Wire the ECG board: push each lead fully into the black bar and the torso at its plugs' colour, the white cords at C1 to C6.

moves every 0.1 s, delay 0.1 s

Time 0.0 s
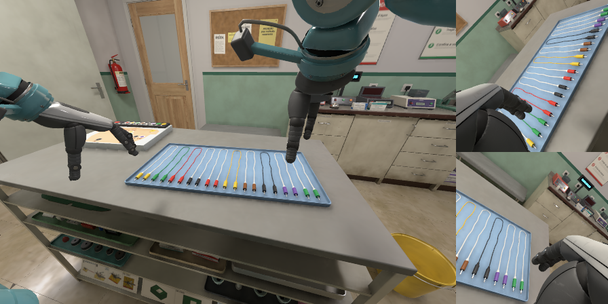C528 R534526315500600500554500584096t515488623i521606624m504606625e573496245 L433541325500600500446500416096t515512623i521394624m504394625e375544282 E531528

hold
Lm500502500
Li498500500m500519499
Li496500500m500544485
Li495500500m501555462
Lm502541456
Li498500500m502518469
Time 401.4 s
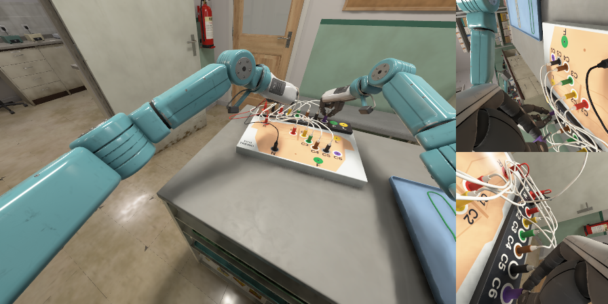C543 R604572388530591529432499573000t513538624i516557625m506544566e601543289 L546549367534556575409500541000t516464624i517442626m507455563e453540303 E500543

Rt504507498
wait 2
R501508500
R501505500t503506499i500496499
R500502500t501502500i500498500
R499499500t499500500i500501500
R499496500t500499500i500501500
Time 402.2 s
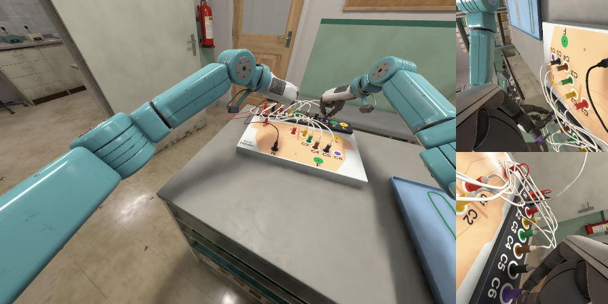C543 R604572387531591529432500573000t514538625i516557626m506544567e600542289 L546549367534556575409500541000t516464624i517442626m507455563e453540303 E500543

R499493499t500498499i500502499
R498489499t500498500i500503500
R498486498t500494500i499506500m500500501
R497478496t501493500i499506500m500499503
R499468493m500499505
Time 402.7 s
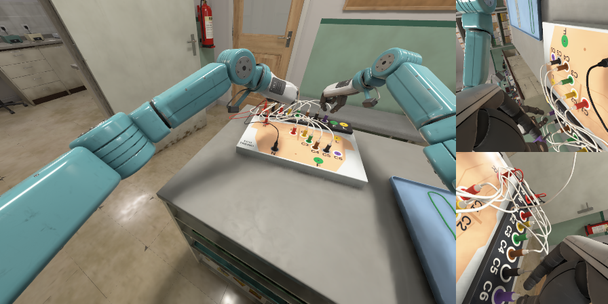C543 R603567386531591528432500573005t513533625i516561625m506544568e600540289 L546549367534556575409500541000t516464624i517442626m507455563e453540303 E500543

R503457489t501497500m500500505
R505450486t501499500m500500502
R497448482499498500500m500500502
R484452478497495501500e502475496
R466467476495491502500
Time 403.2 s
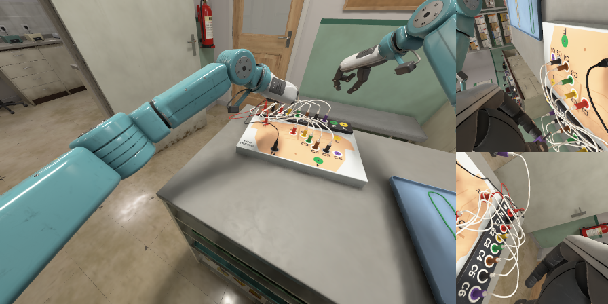C543 R602542379530591528430501572010t515529624i515565625m506543573e602530288 L546549367534556575409500541000t516464624i517442626m507455563e453540303 E500543

R451483476494488503500
R443495477493487503500
R440499478493487503500 L499501500
R440500478493487503500 L492500495500498500500
R440501478493487503500 L484500489501495500500
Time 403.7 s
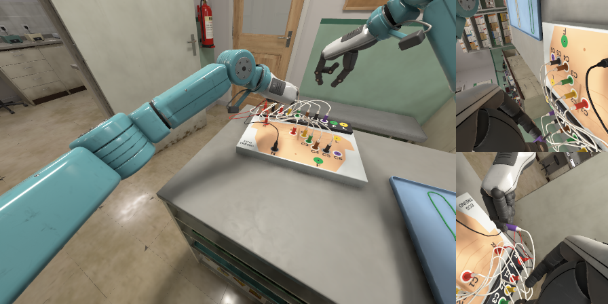C543 R574535367520595524417504555010t515529624i515565625m506543574e600528288 L545549367534556576409500541000t516464624i517442626m507455563e453540303 E500543

R439501479493486503500e482500510 L475500482501493499500
R440501479493486503500e479498511 L469501476501492499500
R440500478493487503500e476499511 L466501474501491500500
R440500478493487504500e473500511 L465501474502490500500t502490497
R441500479493487504500 L465501475502490500500
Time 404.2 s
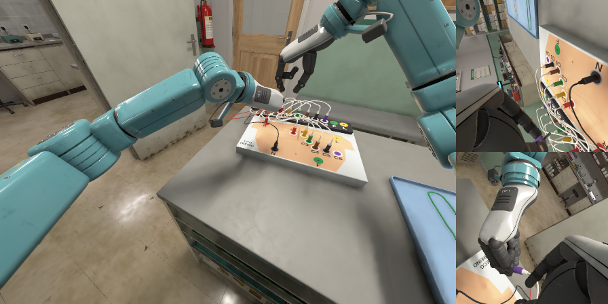C543 R545535357511598517407505535010t515529624i515565625m506543574e590528294 L532549358525554581404500529000t515464624i517442626m507455563e434543304 E500543

R442500479493487503500 L465501475501490500500
R443500480493488503500 L465501475501490500500
R446500481494488503500 L466501475501491500500
R455500484495490502500 L468500477501491500500
R464500487496492502500 L471500480501492500500
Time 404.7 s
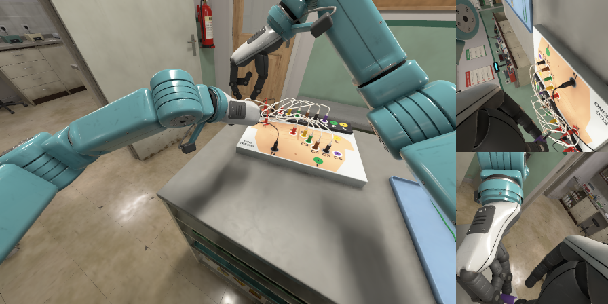C543 R512535346503600506401502510010t515529624i515565625m506543574e573528299 L511550344509551586401500511000t516464624i517442626m507455563e417547300 E500543

R475500491497495502500 L479500485501494500500
R484500494498497501500 L487501491500496500500
R493500497 L494501496
R498500499500499500500
hold
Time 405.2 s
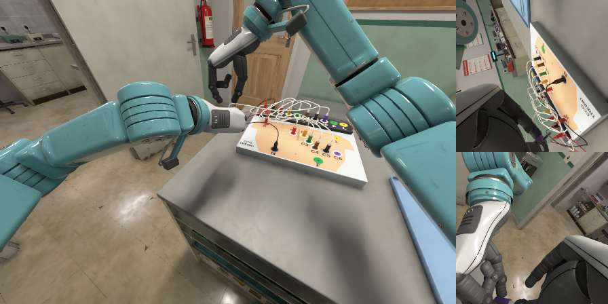C543 R502535342501600502400501503010t515529624i515565625m506543574e564527300 L502550338503550587400500503000t516464624i517442626m507455563e410549297 E500543

hold
hold
hold
hold
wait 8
R501506501499500501500
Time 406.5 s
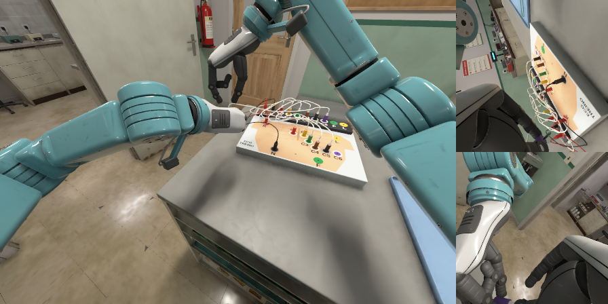C543 R502535342501600502400501503010t515529624i515565625m506543574e564527300 L502550338503550587400500503000t516464624i517442626m507455563e410549297 E500543

R502513501498501502500
R502517501497501502500
R502518501497501501500
R501517500498500501500
R500513500
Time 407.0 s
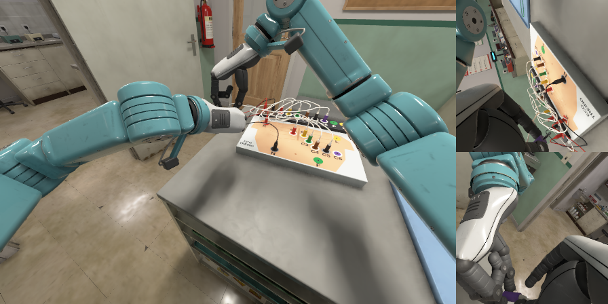C543 R502543343498600498400498504010t515529624i515565625m506543574e566532301 L502550338503550586400500503000t516464624i517442626m507455563e410549297 E500543

R500508500
R500505500e504501500
hold
hold
R500500500
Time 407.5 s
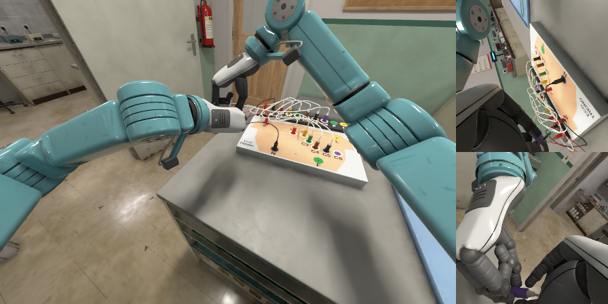C543 R502546343498600498400498504010t515529624i515565625m506543574e568534301 L502550338502550586400500503000t516464624i517442626m507455563e410549297 E500543

Rt500505500i500496500
hold
hold
Rt500504500i500496500
Rt500504500i500496500
Rt500504500i500496500
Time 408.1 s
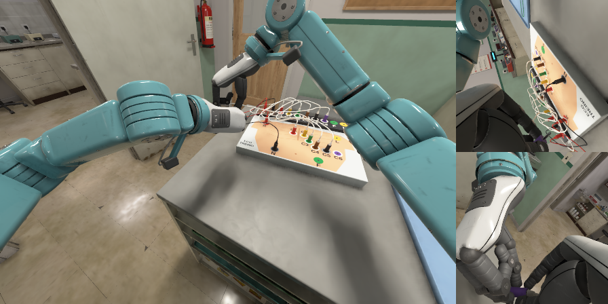C543 R503546343498600498400498504003t515534624i516560625m506543574e568535301 L502550338502550587400500503000t516464624i517442626m507455563e410549297 E500543

Rt500503499i500497499
Rt501509497i501492497m500500498
Rt501514495i502486495m500500497
Rt502515495i503486495m500500497
Rt502515495i503485495m500500497
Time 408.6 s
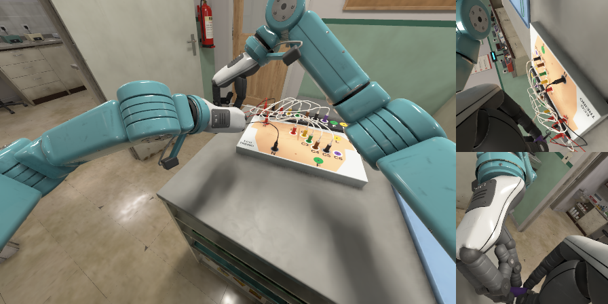C543 R503546343498600498400498504000t515536624i516558625m506543572e568535301 L502550338503550587400500503000t516464624i517442626m507455563e410549297 E500543

Rm500500497
Rm500500497
Rm500500497
hold
Rm500500497 Lt501493498i501508497
Lt500498499i500503499
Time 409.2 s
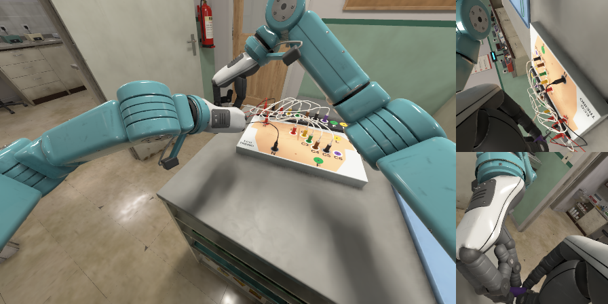C543 R502546343498600498400498504000t515536624i517558625m506544566e568535301 L502550338503550586400500503000t516464624i517442626m507455563e410549297 E500543

Lt500501500i500499500
Rm500501498 Lt500501500i500499500
Lt500502500i500498500
Lt500503500i500498500
Lt500504500i500496500
Lt500502500i500497500
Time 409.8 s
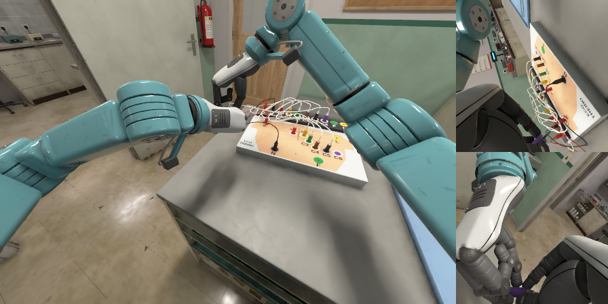C543 R502546343498600498400498504000t515536624i517558625m506545563e568535301 L502550338502550587400500503004t516466624i516439626m507455563e410549297 E500543

Li499498500m500500502
Lt499501500m500501507
L500499499m500500505
L500497495m500500503
L500494490m500501504
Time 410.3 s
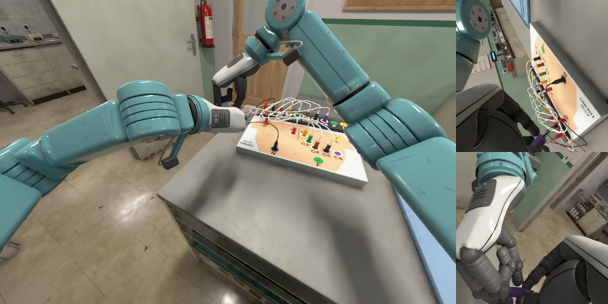C543 R502546343498600498400498504000t515536624i517558625m506545563e568535301 L502550338502550586400500503008t516469624i516436626m507456568e410549297 E500543

L499490483
L496488479m500501504
R505501499501501500500 L484490482
R511502499502502499500 L473493488m499499502
R521503500504503499500 L471496494
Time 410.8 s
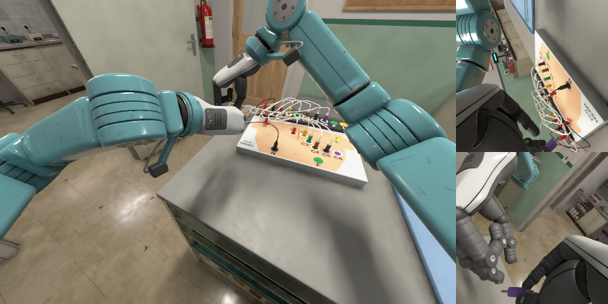C543 R503546342498600498400498504000t515536624i517558625m506545563e569535300 L499545330503550587400500503007t515469624i516436626m507457573e408546297 E500543

R530504500505503499500t503515494 L479499499
R542506499507504498500 L497502504500501501500
R550508498508506497500 L516503508499504501500
R556509498509507498500 L532505512499506500500e522499513
R559509498510507498500 L540506516499508500500e529500515
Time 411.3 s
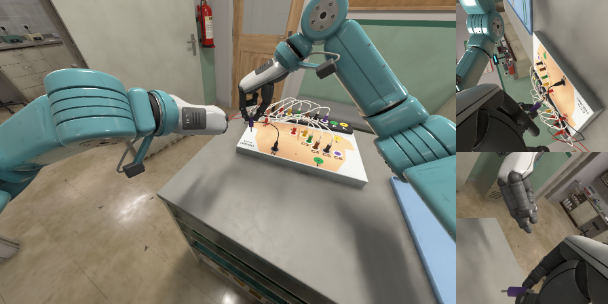C543 R518548342501600508401500510000t516537624i517558626m506545563e586541296 L492544330504550587400500504008t515469624i516436626m506456574e402546294 E500543

R559509498510507497500 L547507519498510501500
R559509499510507497500 L552508520498511501500
R559510499510507497500 L555509520499511500500
R559510499510507497500e541504463 L555508520499511500500
R558509498510507497500e538503460 L553508520498511500500
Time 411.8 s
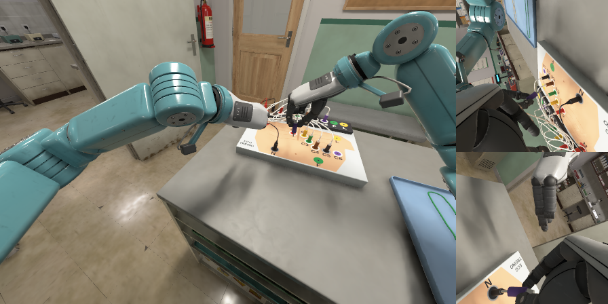C543 R553554341508596528403501525000t516537624i517558626m506545563e610548281 L520549339519553583403499523008t515469624i516436626m506456574e421546301 E500543

R558509498510507497500 L550507519499510500500
R558510499510507497500 L542506516499509500500
R557512499510506497500 L534505513499507500500
R550517499509506497500 L523503509500505499500
R540524500507505498500 L515502506500503499500
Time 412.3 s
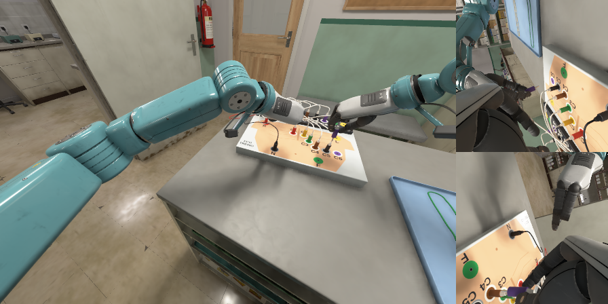C543 R584559340518588543407501537000t516537624i517558626m506545563e627549258 L544553348531556577408499538008t515469624i516436626m506456574e442544304 E500543

R522528502504503499500
R506527503 L502500501
R498520502
R498512501
R499505500
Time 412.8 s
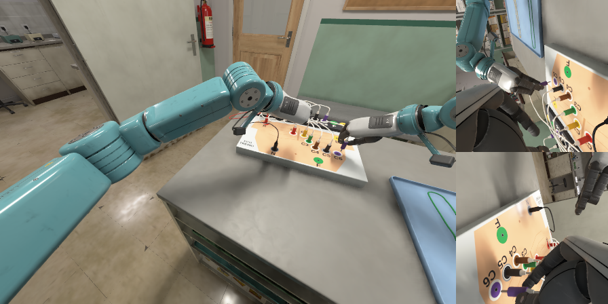C543 R595571341522585548409500542000t516537624i517558626m506545563e631550247 L548553349534556576409500541008t515469624i516436626m506456574e446544303 E500543

R500502500
hold
hold
Rt502514496i501485494
R500500500502500502500
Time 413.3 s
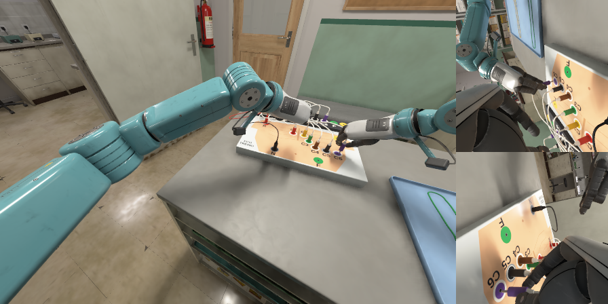C543 R595573341522585548409500542000t516537624i517558626m506545563e631550246 L548553349534556576409500541008t515469624i516436626m506456574e446544304 E500543

R501502500504500505500
R502503500504500506500
R501504500
R500504501501500501500
R500504500
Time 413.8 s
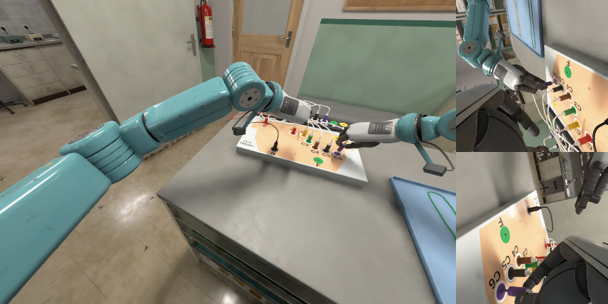C543 R595574341517584552409492541000t517536624i516558625m506544563e632549243 L548553349534556576409500541008t515469624i516436626m506456574e446544304 E500543

hold
R500503500
hold
hold
R499500500497500496500
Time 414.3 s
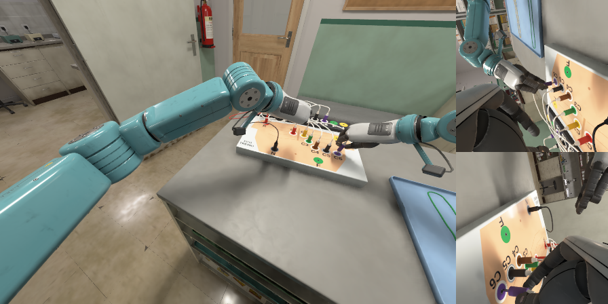C543 R595574341517583553409492541000t516536624i516558625m506544563e632549242 L548553349534556576409500541008t515469624i516436626m506456574e446544304 E500543

R499498501495500493500
R499499501496500494500
R499502500
R500503499
R500503500
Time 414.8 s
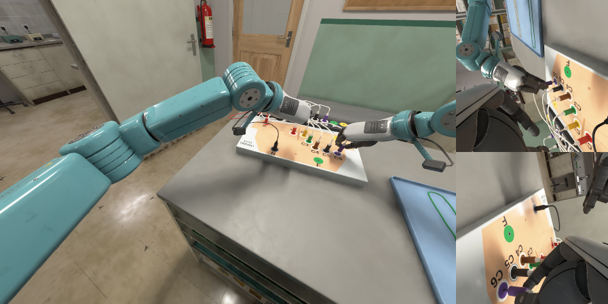C543 R595575341523584548409501542000t517536625i516558625m506544563e631550246 L548553349534556576409500541008t515469624i516436626m506456574e446544304 E500543

hold
hold
hold
R500502500
R500504500
R501505500
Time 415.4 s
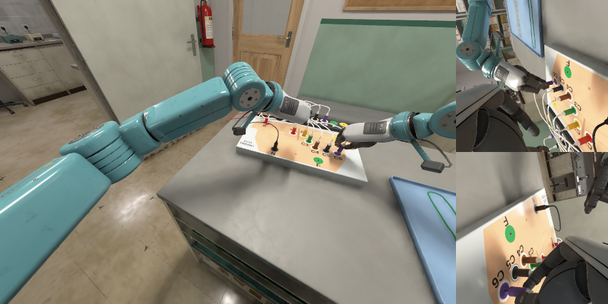C543 R595575341523584549409501542000t516536624i516558625m506544563e631551246 L548553349534556576409500541008t515469624i516436626m506456574e446544304 E500543

R501506500500500500500
R501506500
Rt501515494
hold
hold
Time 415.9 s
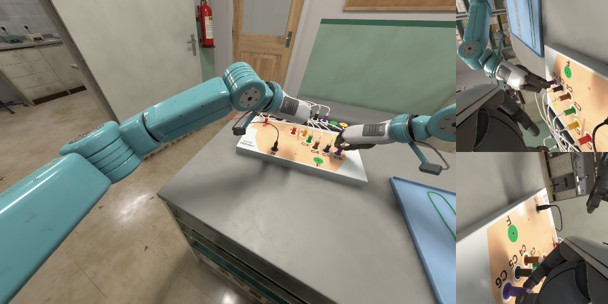C543 R595576341523584549409500542000t516536624i516558625m506544563e631551245 L548553349534556576409500541008t515469624i516436626m506456574e446544304 E500543

R500501500t501507498i501492497
R500499500499500501500t500500501i500499500
R501496502493500503500t500499500i500501500
R501493504487500506500t501499500i500502500
R500492504485500507500t501498500i500502500
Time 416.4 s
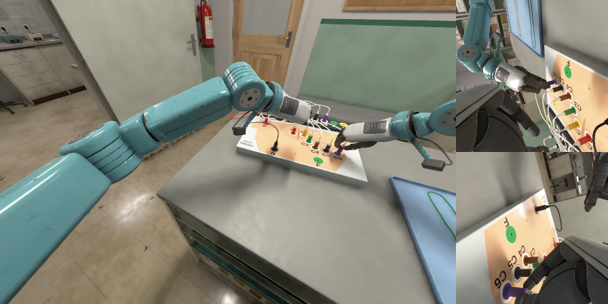C543 R595575341520588543409500542003t516534625i516560626m507544563e630551247 L548553349534556576409500541008t515469624i516436626m506456574e446544304 E500543

R500494503485500506500t500498500
R500497502490500504500t500498500m500500501
R500498501t499498500m500499505
Rm500499504
Rt499504500i500497500m500499510
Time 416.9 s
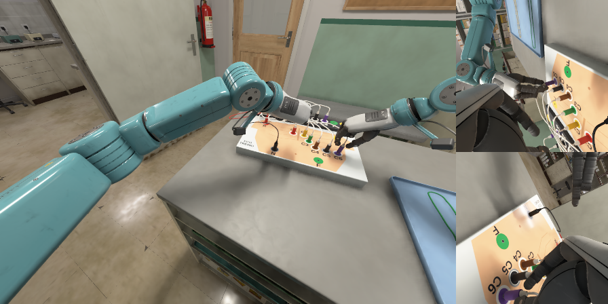C543 R595574342512595527409500541005t516532625i516561626m507544565e626553257 L548553349534556576409500541008t515469624i516436626m506456574e446544303 E500543

Rt499506500i500495500
R500501500t500506500i501494500
Rt500506500i501494500
Rt500502500
Rt500504498i500495498m500501499
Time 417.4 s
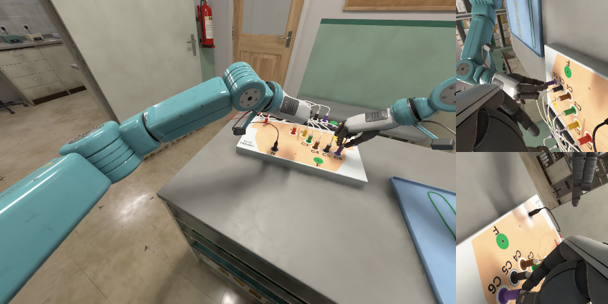C543 R595573342512595528409500542000t515537625i516556626m507543575e626553257 L548553349534556576409500541008t515469624i516436626m506456574e446544304 E500543

Rt501508496i501492496m500500497
Rt502512496i502490496
Rm500500497
R500502500t501510497m500500497
R501505500t501510497i502489496m500500497
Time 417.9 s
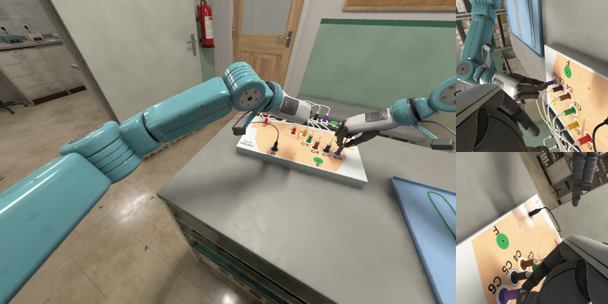C543 R595573342512595528409500542000t515538624i517556626m507543571e626553257 L548553349534556576409500541008t515469624i516436626m506456574e446544304 E500543

R501509499m500500497
R502512499
R502513499i501489496m500500497
R502514500
R501513500t502507498i501493498m500500497
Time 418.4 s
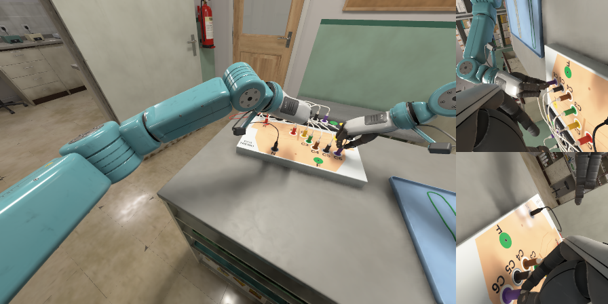C543 R595576342512595529409499542000t514538624i517555625m507544567e627553256 L549553349534556576409500541008t515469624i516436626m506456574e446544304 E500543

R500512500
R501512500i501493498m500501500
hold
hold
R501508500m500500502
R501505500t502505498i501495498m500500501
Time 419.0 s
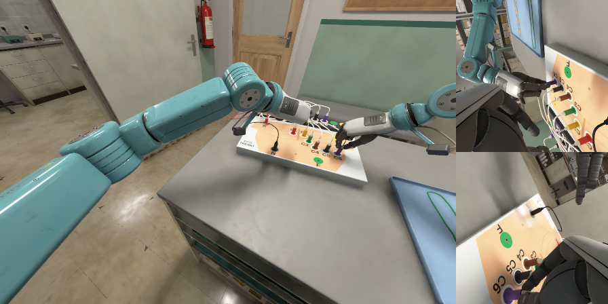C543 R595576342512595529409499542000t513538624i516556626m507544566e627553256 L549553349534556576409500541008t515469624i516436626m506456574e446544304 E500543

R500502501t500502500i500498500
R500498500t500499500i500501500m500500499
R499495500t500499500i500501500
R499492499t500498500i500502500
R499489498t500497500i500502500e501493501
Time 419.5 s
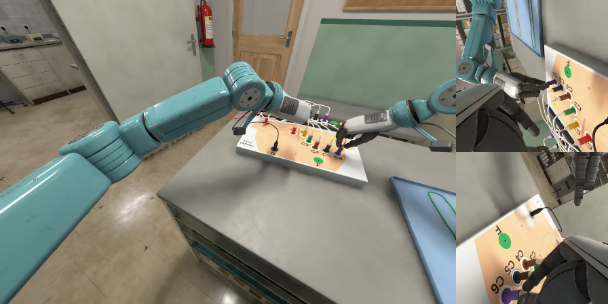C543 R595574341512595527409500542000t513537624i516557626m507544566e626553256 L548553349534556576409500541008t515469624i516436626m506456574e446544303 E500543

R499486498t500494500i499506500m500500501 L499500499
R499479498t501493500i499507500m500498504 L493500495496499501500
R498470497t502495500m500499504 L485499490492497502500
R496458497m500499504 L475497484487495503500
R492451497499499500500m500499503 L468497479483494504500
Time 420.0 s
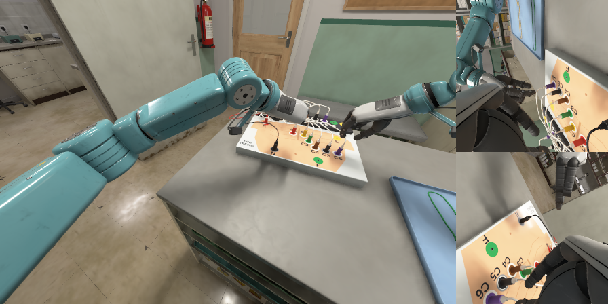C543 R594562340512595528409500541009t514529624i515564626m507543570e626549258 L544553346531562572408501538008t515469624i516436626m506456574e443543304 E500543

R477457494496495501500m499500502 L464496476480493504500
R459469488493491501500m499500502 L462496475479492504500
R448481485491489501500 L461496475479492504500e474490498
R444489483490489501500m500501502 L461497475479492505500i500501500
R443493482490488502500e478494525 L461497475479492505500
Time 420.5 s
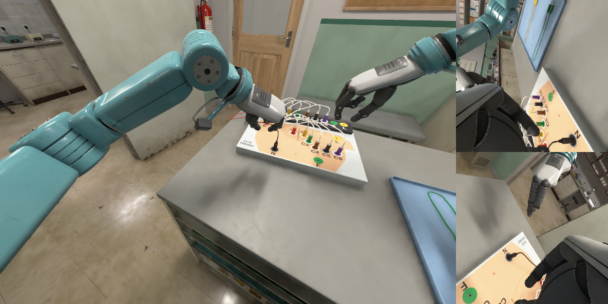C543 R578545335508598521405501531010t515529624i515565626m506542573e619543272 L526552334518584552404505526008t515469624i516436626m506456574e431540304 E500543

R443494482491488502500 L461497475478492505500
R445493483491489502500 L461497475478492504500
R448494484491489502500 L462497475479492504500
R456495487492491502500 L465498478481493504500
R465496490494493501500 L471499481483494504500
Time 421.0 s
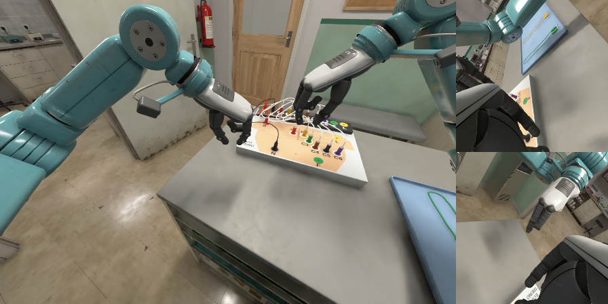C543 R546541326502600503400502509010t515529624i515565626m506543574e606540285 L503551319504599516400503508007t515469624i516437626m506456574e418538301 E500543

R476498493496495501500 L479499486487496503500
R485499495498497501500 L487500491492498502500
R493499498499499501500 L493500496496499501500
hold
R500500500
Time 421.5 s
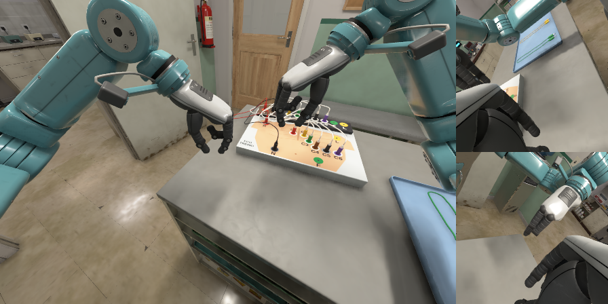C543 R536540323501600498400501502010t515529624i515565626m506543574e598539290 L494550313500600500400500503007t515469624i516437626m506456574e411538299 E500543

hold
hold
B499498499
B496492494
B491483488
B486474482
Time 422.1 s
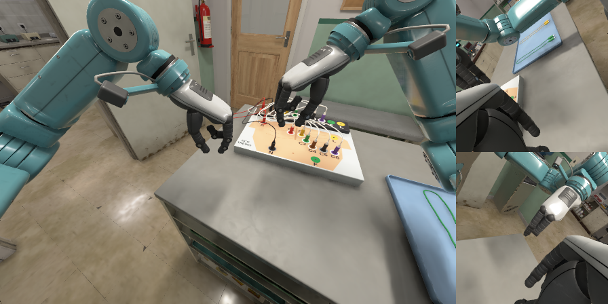C543 R536540323501600498400501502010t515529624i515565626m506543574e597539291 L494550313500600500400500503007t515469624i516437626m506456574e411538299 E500543

B482466477
B478459472
B475453468
B472449464
B470446462
